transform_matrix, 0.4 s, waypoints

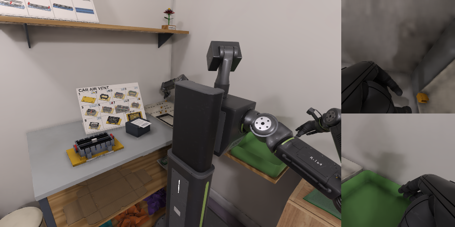R 325 -267 189, -11 51 -85, 98 18 -2, 81, tips 13 -10 103, 18 89 104, 3 90 105, -11 90 102, -24 88 86. L 402 836 52, 0 52 -86, -95 -27 -17, 11, tips 13 -23 105, 12 -56 105, 6 -36 62, -8 -33 55, -18 -33 50. Base. Camera -597 -426 578, 59 70 -40, 77 -63 4
right matrix: -0.144 0.984 -0.109 0.325 0.840 0.180 0.511 -0.267 0.523 -0.018 -0.852 0.189; gripper: 0.081; thumb: 0.013 -0.010 0.103; index: 0.018 0.089 0.104; middle: 0.003 0.090 0.105; ring: -0.011 0.090 0.102; little: -0.024 0.088 0.086
left matrix: 0.316 -0.949 0.004 0.402 -0.813 -0.268 0.517 0.836 -0.490 -0.167 -0.856 0.052; gripper: 0.011; thumb: 0.013 -0.023 0.105; index: 0.012 -0.056 0.105; middle: 0.006 -0.036 0.062; ring: -0.008 -0.033 0.055; little: -0.018 -0.033 0.050
base: 0.000 0.000 0.000

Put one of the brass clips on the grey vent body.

right matrix: -0.144 0.983 -0.110 0.325 0.840 0.180 0.511 -0.267 0.522 -0.018 -0.853 0.189
left matrix: 0.337 -0.941 -0.004 0.409 -0.802 -0.290 0.523 0.834 -0.493 -0.173 -0.853 0.022; thumb: 0.013 -0.023 0.104; middle: 0.006 -0.036 0.061; little: -0.017 -0.033 0.049
base: 0.000 0.000 -0.001
